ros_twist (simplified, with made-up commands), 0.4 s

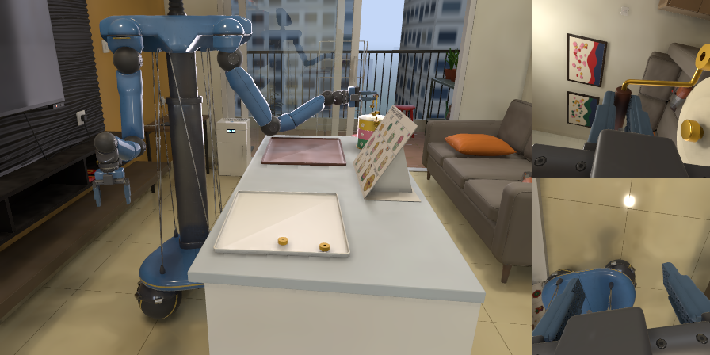R 452 -271 787, 5 0 -100, 0 -100 0, 94. L 69 909 1085, 28 96 6, 3 6 -100, 17. Base. Camera 1889 53 1361, -93 16 -34, 18 98 -1

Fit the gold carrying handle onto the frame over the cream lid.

right_twist: {linear: {x: 0.000, y: 0.000, z: 0.000}, angular: {x: 0.00, y: 0.00, z: 0.00}}
right_gripper: {position: 0.094}
left_twist: {linear: {x: -0.001, y: 0.000, z: -0.036}, angular: {x: 0.02, y: -0.01, z: 0.00}}
left_gripper: {position: 0.000}
cmd_vel: {linear: {x: 0.000, y: 0.000}, angular: {z: 0.000}}
